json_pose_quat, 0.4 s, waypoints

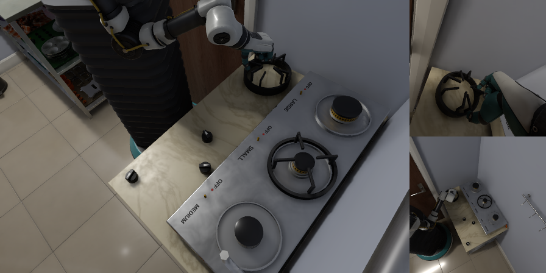R 482 -154 121, 13 6 -99, 86 48 14, 40, tips 15 9 124, 15 84 126, 6 43 74, -10 40 66, -21 39 60. Base. Camera 448 -794 683, -15 51 -84, 99 14 -9
{"arm": {"position": [0.482, -0.154, 0.121], "rotation": [0.039, 0.504, 0.861, 0.060], "gripper": 0.040, "thumb": [0.015, 0.009, 0.124], "index": [0.015, 0.084, 0.126], "middle": [0.006, 0.043, 0.074], "ring": [-0.010, 0.040, 0.066], "little": [-0.021, 0.039, 0.060]}, "base": [0.000, 0.000, 0.000]}

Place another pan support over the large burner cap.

{"arm": {"position": [0.484, -0.162, 0.118], "rotation": [0.036, 0.505, 0.860, 0.062], "thumb": [0.015, 0.008, 0.124], "index": [0.015, 0.085, 0.126], "ring": [-0.010, 0.040, 0.065]}, "base": [-0.001, 0.005, -0.015]}
